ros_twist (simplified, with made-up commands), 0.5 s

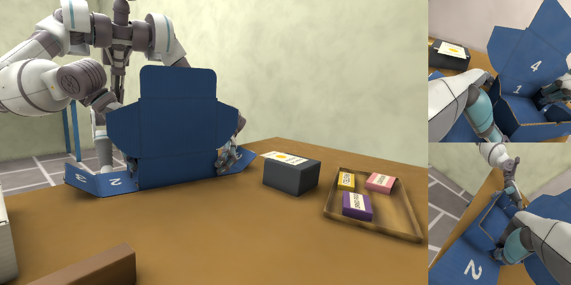R 751 -112 54, 26 -2 -97, 5 100 -1, 0, tips 22 47 153, 24 70 155, 9 56 79. L 737 98 33, 2 -85 -53, -100 0 -3, 119, tips 22 27 143, 29 -146 142, 6 -144 146. Base. Camera 1387 -275 276, -82 52 -24, 53 85 4

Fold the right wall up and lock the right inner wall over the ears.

right_twist: {linear: {x: 0.000, y: 0.000, z: 0.000}, angular: {x: 0.00, y: 0.00, z: 0.00}}
right_gripper: {position: 0.012}
right_thumb: {thumb_x: 0.000, thumb_y: -0.025, thumb_z: 0.000}
right_index: {index_x: -0.002, index_y: 0.019, index_z: 0.000}
right_middle: {middle_x: 0.000, middle_y: 0.000, middle_z: 0.016}
left_twist: {linear: {x: 0.000, y: 0.000, z: 0.000}, angular: {x: 0.00, y: 0.00, z: 0.00}}
left_gripper: {position: 0.119}
left_thumb: {thumb_x: -0.001, thumb_y: -0.004, thumb_z: 0.001}
left_index: {index_x: 0.000, index_y: 0.002, index_z: 0.001}
left_middle: {middle_x: -0.001, middle_y: 0.002, middle_z: 0.001}
cmd_vel: {linear: {x: 0.000, y: 0.000}, angular: {z: 0.000}}
